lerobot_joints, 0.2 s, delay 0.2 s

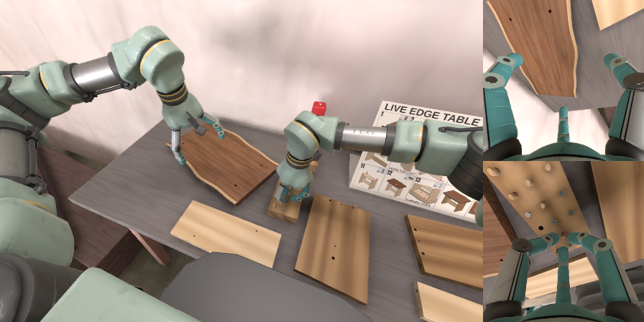R joints 94 8 -104 92 -114 91 26, 474 27 932, 0 0 -100, -87 -49 0, 17, tips 0 -16 147, 14 8 147, -14 8 147. L joints 98 63 -81 121 -130 116 -162, 456 310 1081, 25 0 -97, -97 2 -25, 128, tips 0 72 147, 63 -36 147, -63 -36 147. Torso joints 394. Base. Head 21 45. Camera 102 32 1431, 65 26 -71, 36 -93 0
{"right_j1.pos": 93.5, "right_j2.pos": 8.2, "right_j3.pos": -103.7, "right_j4.pos": 92.0, "right_j5.pos": -114.3, "right_j6.pos": 91.4, "right_j7.pos": 26.2, "right_grip.pos": 12, "right_thumb_x.pos": 0.0, "right_thumb_y.pos": -16.4, "right_thumb_z.pos": 146.9, "right_index_x.pos": 14.2, "right_index_y.pos": 8.1, "right_index_z.pos": 146.9, "right_middle_x.pos": -14.2, "right_middle_y.pos": 8.0, "right_middle_z.pos": 146.8, "left_j1.pos": 97.7, "left_j2.pos": 62.6, "left_j3.pos": -80.6, "left_j4.pos": 121.1, "left_j5.pos": -129.6, "left_j6.pos": 116.0, "left_j7.pos": -161.7, "left_grip.pos": 90, "left_thumb_x.pos": 0.0, "left_thumb_y.pos": 71.9, "left_thumb_z.pos": 146.8, "left_index_x.pos": 62.7, "left_index_y.pos": -36.1, "left_index_z.pos": 146.7, "left_middle_x.pos": -62.6, "left_middle_y.pos": -36.1, "left_middle_z.pos": 146.7, "t1.pos": 393.7, "forward.pos": 0.0, "left.pos": 0.0, "turn_left.pos": 0.0, "pan.pos": 21.4, "tilt.pos": 45.1}

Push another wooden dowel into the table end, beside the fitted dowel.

{"right_j1.pos": 91.8, "right_j2.pos": 8.0, "right_j3.pos": -104.5, "right_j4.pos": 91.4, "right_j5.pos": -115.4, "right_j6.pos": 90.1, "right_j7.pos": 26.8, "right_grip.pos": 12, "right_thumb_x.pos": 0.0, "right_thumb_y.pos": -16.5, "right_thumb_z.pos": 147.0, "right_index_x.pos": 14.5, "right_index_y.pos": 8.8, "right_index_z.pos": 146.6, "right_middle_x.pos": -14.3, "right_middle_y.pos": 7.8, "right_middle_z.pos": 146.8, "left_j1.pos": 97.7, "left_j2.pos": 62.6, "left_j3.pos": -80.6, "left_j4.pos": 121.1, "left_j5.pos": -129.6, "left_j6.pos": 116.0, "left_j7.pos": -161.7, "left_grip.pos": 90, "left_thumb_x.pos": 0.0, "left_thumb_y.pos": 70.9, "left_thumb_z.pos": 146.8, "left_index_x.pos": 62.6, "left_index_y.pos": -36.7, "left_index_z.pos": 146.7, "left_middle_x.pos": -62.6, "left_middle_y.pos": -36.0, "left_middle_z.pos": 146.7, "t1.pos": 393.7, "forward.pos": 0.1, "left.pos": 0.0, "turn_left.pos": 0.0, "pan.pos": 21.4, "tilt.pos": 45.1}
